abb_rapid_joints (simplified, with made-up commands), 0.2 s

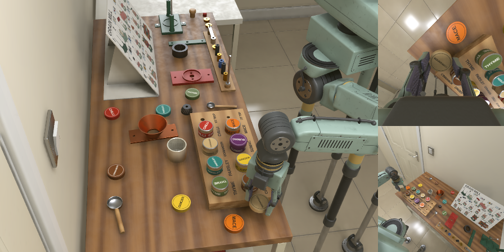R joints -97 105 75 111 -110 -98 -53, 569 269 926, 1 -1 -100, 58 -82 2, 50. Torso joints 589. Base. Camera 999 794 1817, -29 -66 -70, -92 39 1
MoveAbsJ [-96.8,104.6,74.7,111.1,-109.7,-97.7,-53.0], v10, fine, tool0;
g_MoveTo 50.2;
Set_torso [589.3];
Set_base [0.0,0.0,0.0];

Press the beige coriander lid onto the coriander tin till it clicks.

MoveAbsJ [-94.4,107.4,71.0,111.5,-115.0,-98.1,-57.7], v300, fine, tool0;
g_MoveTo 40.3;
